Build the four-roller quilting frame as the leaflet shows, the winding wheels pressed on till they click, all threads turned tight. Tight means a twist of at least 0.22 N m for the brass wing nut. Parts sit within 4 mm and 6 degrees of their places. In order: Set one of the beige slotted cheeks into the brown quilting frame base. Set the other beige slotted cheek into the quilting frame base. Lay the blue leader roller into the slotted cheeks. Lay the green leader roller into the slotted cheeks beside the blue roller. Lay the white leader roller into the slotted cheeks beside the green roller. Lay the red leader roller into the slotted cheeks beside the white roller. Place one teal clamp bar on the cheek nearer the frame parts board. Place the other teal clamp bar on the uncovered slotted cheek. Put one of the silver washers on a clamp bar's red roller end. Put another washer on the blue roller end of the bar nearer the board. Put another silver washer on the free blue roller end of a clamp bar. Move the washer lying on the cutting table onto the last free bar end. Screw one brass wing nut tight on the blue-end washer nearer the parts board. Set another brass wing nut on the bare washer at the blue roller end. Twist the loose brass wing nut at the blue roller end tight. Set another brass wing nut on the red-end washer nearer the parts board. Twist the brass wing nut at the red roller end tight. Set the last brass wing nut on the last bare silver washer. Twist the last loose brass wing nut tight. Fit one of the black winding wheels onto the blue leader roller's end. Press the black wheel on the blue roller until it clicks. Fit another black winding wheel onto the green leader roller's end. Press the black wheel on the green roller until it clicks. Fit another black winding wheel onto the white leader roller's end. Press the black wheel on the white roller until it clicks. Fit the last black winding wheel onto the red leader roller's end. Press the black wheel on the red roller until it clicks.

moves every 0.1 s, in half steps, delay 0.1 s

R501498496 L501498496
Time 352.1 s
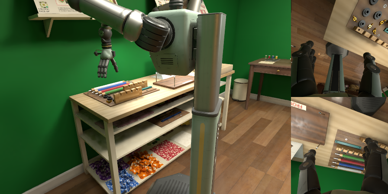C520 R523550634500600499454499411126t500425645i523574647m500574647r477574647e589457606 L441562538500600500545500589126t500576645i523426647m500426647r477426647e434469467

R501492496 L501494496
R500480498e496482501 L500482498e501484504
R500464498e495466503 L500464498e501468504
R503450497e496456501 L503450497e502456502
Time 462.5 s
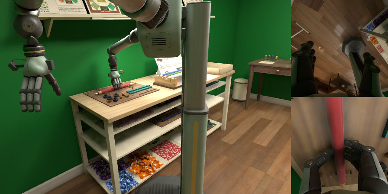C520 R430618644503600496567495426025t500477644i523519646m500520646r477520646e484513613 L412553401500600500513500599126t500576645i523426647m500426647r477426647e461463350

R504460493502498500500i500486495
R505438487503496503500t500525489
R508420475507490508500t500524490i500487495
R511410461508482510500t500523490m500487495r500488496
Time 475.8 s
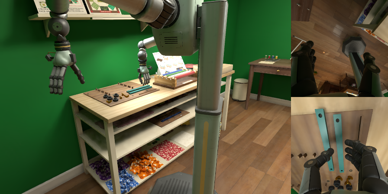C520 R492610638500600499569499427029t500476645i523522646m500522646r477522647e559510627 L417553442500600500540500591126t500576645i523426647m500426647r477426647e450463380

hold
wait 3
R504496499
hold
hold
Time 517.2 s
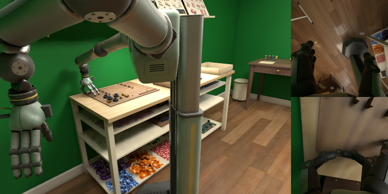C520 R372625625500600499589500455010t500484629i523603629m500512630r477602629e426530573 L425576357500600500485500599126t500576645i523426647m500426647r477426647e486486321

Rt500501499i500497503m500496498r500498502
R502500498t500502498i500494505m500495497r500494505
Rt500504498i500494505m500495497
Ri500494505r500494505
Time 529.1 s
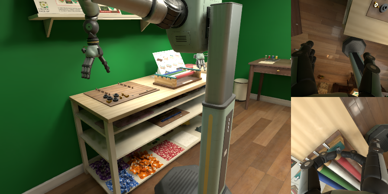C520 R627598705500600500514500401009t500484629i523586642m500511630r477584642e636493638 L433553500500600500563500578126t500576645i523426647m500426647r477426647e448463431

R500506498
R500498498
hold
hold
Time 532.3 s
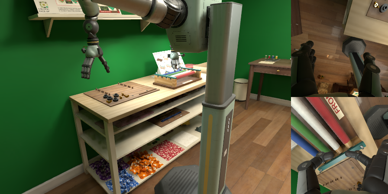C520 R558587660500600500517500401026t500477629i523603629m500521630r477596635e625490643 L432553499500600500563500578126t500576645i523426647m500426647r477426647e448463431

R398498433500498500500e404504520
R395498430e390488517
R398498433500498502500e387480510
R400500433e387490502
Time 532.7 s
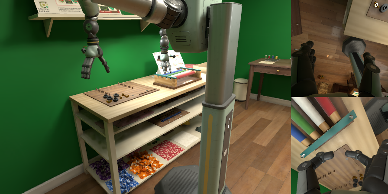C520 R535587646500600500518500402026t500477629i523603629m500521630r477596635e604491647 L432553499500600500563500578126t500576645i523426647m500426647r477426647e448463431

R400504433498498500500e383494493
R402514435e381500484
R402524435500498502500e387508475
R407536437500498502500e390522468
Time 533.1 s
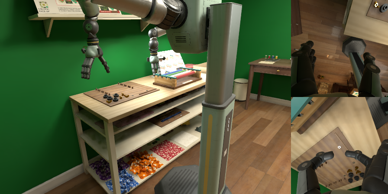C520 R513589632501600500520500402026t500477629i523603629m500521630r477596635e579489646 L432553499500600500563500578126t500576645i523426647m500426647r477426647e448464430

R409542437500498500500
R411546440500498500500
R405544438500498502500
R409546439
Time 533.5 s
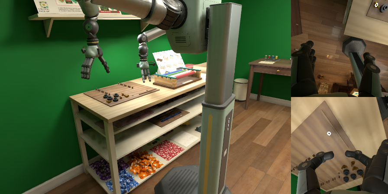C520 R492598618501600500521500402026t500477629i523603629m500521630r477595635e556495637 L432553499500600500563500578126t500576645i523426647m500426647r477426647e448464430

R412546442502498502500
R429550452
R447550462
R470544479
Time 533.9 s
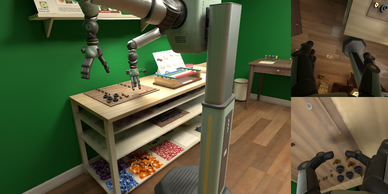C520 R473608606500600500522500402026t500477629i523603629m500521630r477595635e538503622 L432554499500600500563500578126t500576645i523426647m500426647r477426647e448464430

R490534492
R500520500
R504512501500500500500
R502504500
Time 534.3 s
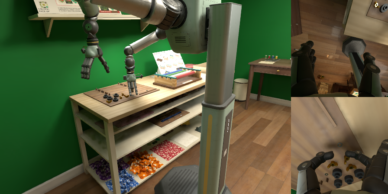C520 R468616603500600500522500403026t500477629i523603629m500521630r477595635e533508615 L432553499500600500563500578126t500576645i523426647m500426647r477426647e448463430

hold
hold
hold
R504498501
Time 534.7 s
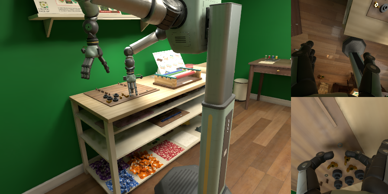C520 R468617603500600500522500403026t500477629i523603629m500521630r477595635e532509614 L432554499500600500563500578126t500576645i523426647m500426647r477426647e448463430

hold
R506498501
hold
R504498501
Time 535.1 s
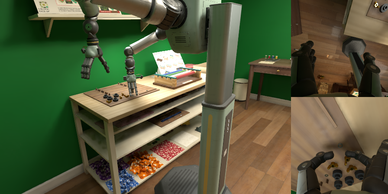C520 R469617603500600500522500403026t500477629i523603629m500521630r477595635e533509615 L432553499500600500563500578126t500576645i523426647m500426647r477426647e448463430

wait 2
R504500499498500502500
R505504497498498502500
R505508497498498502500
R503510497
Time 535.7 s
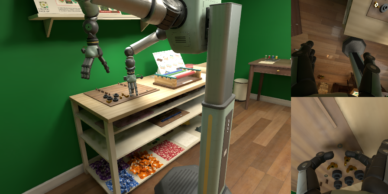C520 R469618602500600499523499403026t500477629i523603629m500521630r477595635e533509615 L432553499500600500563500578126t500576645i523426647m500426647r477426647e448463430

R504510499
R504510499
R504510501
R502510500
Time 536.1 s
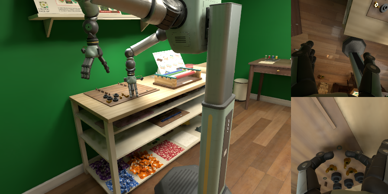C520 R469620602500600499523499403026t500477629i523603629m500521630r477595635e533511614 L432553499500600500563500578126t500576645i523426647m500426647r477426647e448463430

R502508498
R502508498
R504510501
R504512499
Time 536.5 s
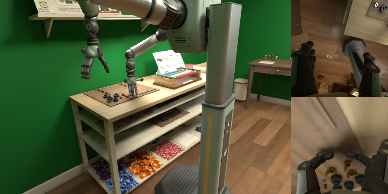C520 R469622602499600499523499403026t500477629i523603629m500521630r477595635e533512613 L432553499500600500563500578126t500576645i523426647m500426647r477426647e448463430

R504510499
R502510500
R502510500
R504496499
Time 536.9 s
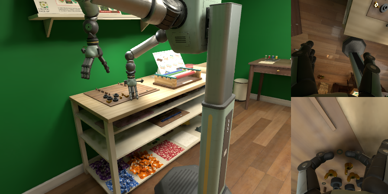C520 R469625602500600499523499403025t500478628i523603629m500521630r477595635e532514612 L432553499500600500563500578126t500576645i523426647m500426647r477426647e448463430

R504496499
hold
hold
hold
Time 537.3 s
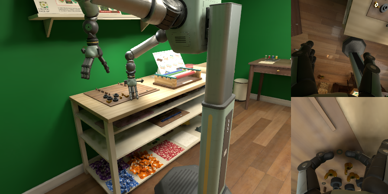C520 R469625602500600499523499403026t500478628i523603629m500521630r477595635e533514612 L432554499500600500563500578126t500576645i523426647m500426647r477426647e448463430

hold
hold
R502500500
R502502500t500501500m500499500r500507494
Rt500505500m500495500
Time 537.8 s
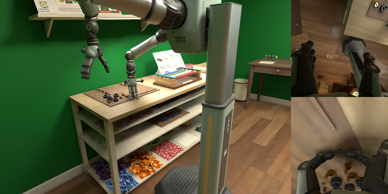C520 R469625602499600499523499403026t500478628i523603629m500521630r477595635e533514612 L432553499500600500563500578126t500576645i523426647m500426647r477426647e448463430

R502500498t500504501
Rm500495500
Rt500503501m500495500
Rm500495500
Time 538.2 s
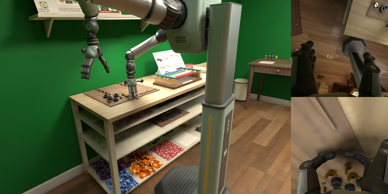C520 R469625602499600499523499403018t500481628i523603629m500517630r477600631e532514612 L432553499500600500563500578126t500576645i523426647m500426647r477426647e448463430

Rt500503500m500495500
Rt500503500m500495500
R504500499t500504500m500495500
Rm500495500
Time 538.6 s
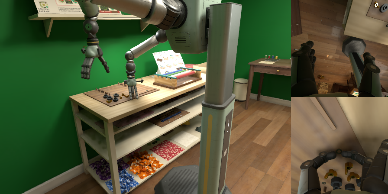C520 R468625602499600499523499403010t500484628i523603629m500511630r477600631e532514612 L432553499500600500563500578126t500576645i523426647m500426647r477426647e448463430

Rt500500499m500498499
R504500499t500502499i500498502m500495497r500499500
R504500499t500502498i500494505m500495496r500496503
Rt500504499i500492506m500494497r500494504
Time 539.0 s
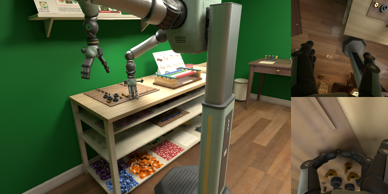C520 R469625602499600499523499403009t500484629i523602630m500510631r477599633e532514612 L432553499500600500563500578126t500576645i523426647m500426647r477426647e448463430

Ri500493506r500496503
Ri500494505r500499501
Rt500504498i500493505r500501500
R502498500i500496503
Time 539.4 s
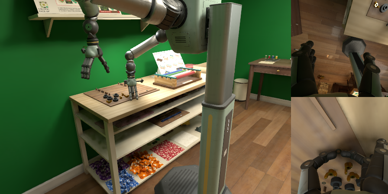C520 R469624602499600499523499403009t500484629i523594637m500510631r477591639e533514612 L432553499500600500563500578126t500576645i523426647m500426647r477426647e448463430

R504496501
R504490499i500499501r500498501
R502474498i500500499r500497502
R504456501500502500500
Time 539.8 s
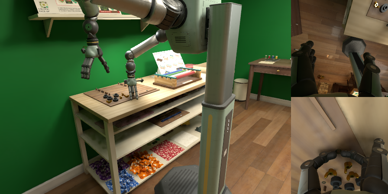C520 R469623602499600499523499403009t500484629i523590639m500510631r477590639e533513613 L432553499500600500563500578126t500576645i523426647m500426647r477426647e448463430

R519438508500508500500r500497502
R537426516500516500500
R565430529500528500500
R588440538500540500500
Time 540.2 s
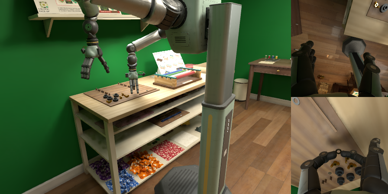C520 R474610604499600499514499401009t500484629i523586642m500510631r477588641e538507621 L432554499500600500563500578126t500576645i523426647m500426647r477426647e448463430

R601448543498548500500
R609450546498550498500e600474565
R608452548500550498500e596456556
R607454546500550498500e596456546
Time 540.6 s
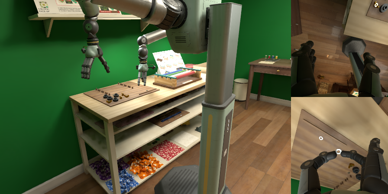C520 R496599614498600499479499402009t500484629i523586642m500510631r477587641e559501637 L432553499500600500563500578126t500576645i523426647m500426647r477426647e448464430

R609456546498552498500e601462536
R611460547498552498500e604460529
R611470547498552498500e606468521
R614480548498554498500e618484512 Le499502504
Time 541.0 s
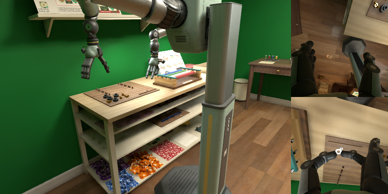C520 R519590625499600500443499418009t500484629i523586642m500510631r477587641e582492646 L432554499500600500563500578126t500576645i523426647m500426647r477426647e448463430

R614486548498552498500e618494501
R616492550500552498500e623494492
R611498547500550498500e614498484
R603496545500548498500e605496478
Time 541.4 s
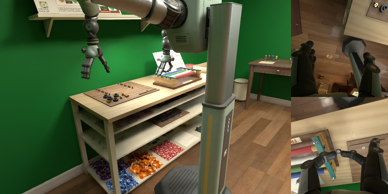C520 R544588635499600500415499447009t500484629i523586642m500510631r477587641e609489647 L432553499500600500563500578126t500576645i523426647m500426647r477426647e448463430

R575496533500536500500
R551498521500524500500
R525504509500512498500
R508508502
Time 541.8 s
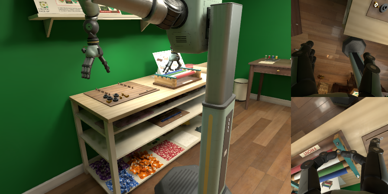C520 R558587642499600500405499468009t500484629i523586642m500510631r477587641e627489642 L433553499500600500563500578126t500576645i523426647m500426647r477426647e448463431

hold
hold
hold
hold
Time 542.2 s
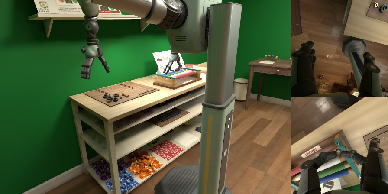C520 R558588642500600500405500469009t500484629i523586642m500510631r477587641e627489642 L432553499500600500563500578126t500576645i523426647m500426647r477426647e448463431

hold
R500500498
R498500498
hold
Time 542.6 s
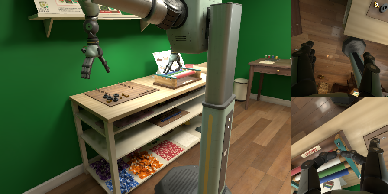C520 R558588642500600500405500469009t500484629i523586642m500510631r477587641e627489642 L432553499500600500563500578126t500576645i523426647m500426647r477426647e448463431

R500498498
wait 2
R500506498
R500516500
R502526500
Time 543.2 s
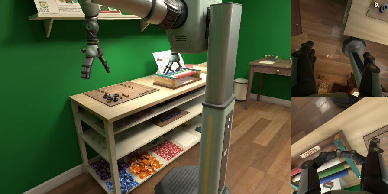C520 R558590642500600500405500469009t500484629i523586642m500510631r477587641e627489642 L433553499500600500563500578126t500576645i523426647m500426647r477426647e448463431

R502530500
R502522500
R502514498
hold
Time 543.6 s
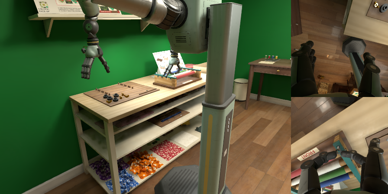C520 R558595642500600500405500469009t500484629i523586642m500510631r477587641e625491643 L432553499500600500563500578126t500576645i523426647m500426647r477426647e448463431

R500500498
hold
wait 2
R502502500
R502508500
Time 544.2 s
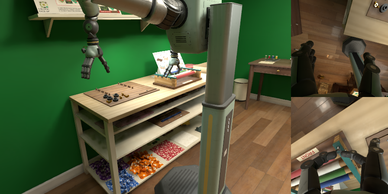C520 R558596642500600500405500469009t500484629i523586642m500510631r477587641e625492643 L432553499500600500563500578126t500576645i523426647m500426647r477426647e448463431

R502510500
R500510500
R500510498
R500510498
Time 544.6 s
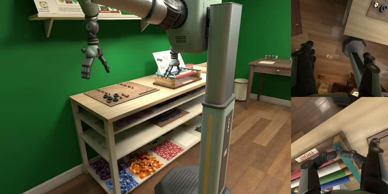C520 R558598642500600500405500469009t500484629i523586642m500510631r477587641e624492643 L432553499500600500563500578126t500576645i523426647m500426647r477426647e448463431

R502506498
R502502498
hold
hold
Rt500503498i500505497
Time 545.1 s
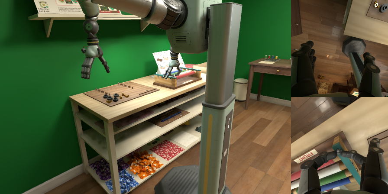C520 R558600642500600500405500469009t500484629i523586642m500510631r477587641e624493643 L432553499500600500563500578126t500576645i523426647m500426647r477426647e448463431

Rt500501499i500502499m500497498
Rt500499500i500499500m500501500
Ri500498501
Rt500499500
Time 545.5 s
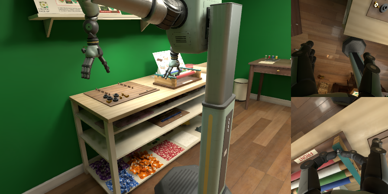C520 R558600642500600500405500469009t500484629i523586642m500510631r477587641e624493643 L432553499500600500563500578126t500576645i523426647m500426647r477426647e448463431

R500496498t500497500i500504497m500505500r500505497
R500490498t500494500i500511492m500508500r500510493
R500480498t500493500i500512491m500509500r500512491
R498462498500496500500t500495500i500512491r500509493
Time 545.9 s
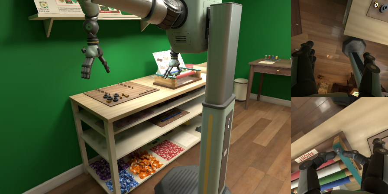C520 R558598642500600500405500469018t500480629i523591638m500516631r477594637e624493643 L432553499500600500563500578126t500576645i523426647m500426647r477426647e448463431

R495448497500490500500t500498500i500508494r500507494
R487450495500474500500i500505496r500504497
R477462495500458500500r500503497
R469478493500444500500i500501499e469486512
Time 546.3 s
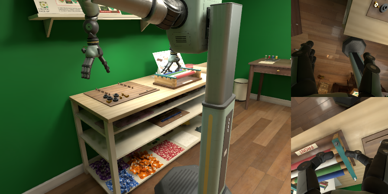C520 R556589642499600500410499456026t500477629i523602630m500521631r477600631e625490643 L433553499500600500563500578126t500576645i523426647m500426647r477426647e448463431

R465492492500436500500i500502498r500502498
R462498494502432500500
R463500492500432500500
R463498492500432500500
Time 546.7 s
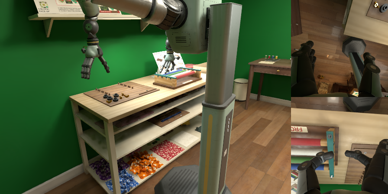C520 R548587641500600500441500419026t500477629i523601631m500521631r477602630e618489645 L432553499500600500563500578126t500576645i523426647m500426647r477426647e448463431

R463498492502432500500
R463498492502430502500
R463498492500432502500e456492507
R463498492502434500500
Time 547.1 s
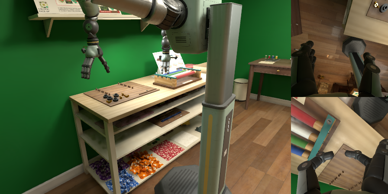C520 R539587639500600500489499401026t500477629i523601631m500521631r477602629e609489647 L432553499500600500563500578126t500576645i523426647m500426647r477426647e448463430

R461498491502430500500
R463500492500432500500
R461498491500432502500
R463498492502430502500
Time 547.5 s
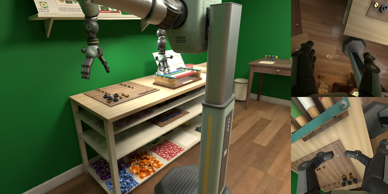C520 R531587638500600499540499408026t500477629i523601631m500521631r477602629e600487648 L432553499500600500563500578126t500576645i523426647m500426647r477426647e448463430

R465498492502432502500e457490501
R463498492502432500500
R463498492502430500500
R461500491500430502500
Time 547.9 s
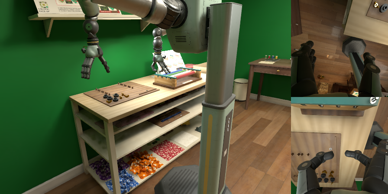C520 R522587636500600500580500440026t500477629i523601631m500521631r477602629e590485647 L432553499500600500563500578126t500576645i523426647m500426647r477426647e448463430

R463502492500430502500
R465510492502432500500
R465520492502432500500e447496490
R463534492500432502500
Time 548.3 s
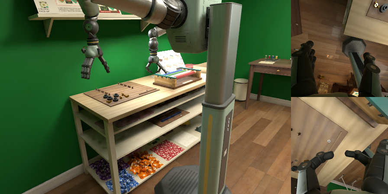C520 R514589635500600500599500488026t500477629i523601631m500521631r477602629e581485646 L432553499500600500563500578126t500576645i523426647m500426647r477426647e448463430

R462542494500432502500
R467548493502432500500
R465546492502432502500
R465548492502434502500
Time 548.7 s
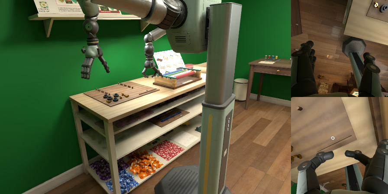C520 R505598633501600500592500539026t500477629i523601631m500521631r477602629e570487643 L432553499500600500563500578126t500576645i523426647m500426647r477426647e448463430

R465548492502436502500
R471550494500446502500
R479552495500458502500
R490546498502474502500
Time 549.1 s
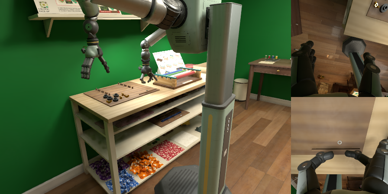C520 R498609632500600499567500574026t500477629i523601631m500521631r477602629e559492639 L432553499500600500563500578126t500576645i523426647m500426647r477426647e448463430

R498534500502488500500
R502520500
R502512498
R502504500500500502500
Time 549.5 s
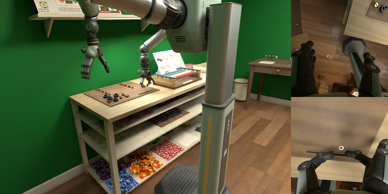C520 R497616632500600500560500580026t500477629i523601631m500521631r477602629e555496636 L432553499500600500563500578126t500576645i523426647m500426647r477426647e448463430

hold
hold
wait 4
R504500501
hold
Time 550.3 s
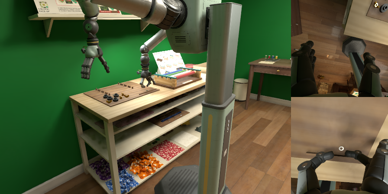C520 R497617632500600500560500580026t500477629i523601631m500521631r477602629e555497636 L432553499500600500563500578126t500576645i523426647m500426647r477426647e448463430

hold
hold
R509502498
R515506497
R517514496
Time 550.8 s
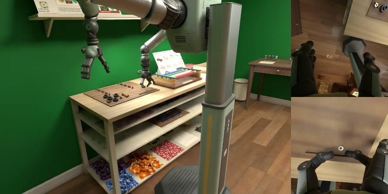C520 R498617632500600500560500580026t500477629i523601631m500521631r477602629e556497636 L432553499500600500563500578126t500576645i523426647m500426647r477426647e448463430

R515520495502500500500
R511520496
R504514499
R502508500
